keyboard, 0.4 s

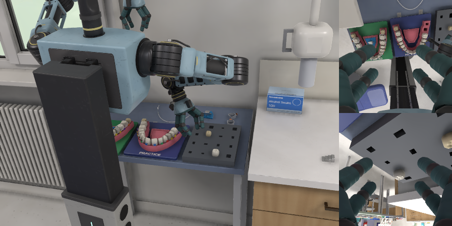R 33 809 1244, 33 87 -37, 76 0 65, 56, tips 19 -36 131, 19 36 131, -19 35 131, -19 -36 131. L -170 432 1472, 0 100 0, 92 0 -40, 50, tips 19 33 131, 19 -33 131, -19 -33 131, -19 33 131. Base. Camera 913, -4 50 86, 100 8 0

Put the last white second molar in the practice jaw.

R> d17 s29 k1 e46
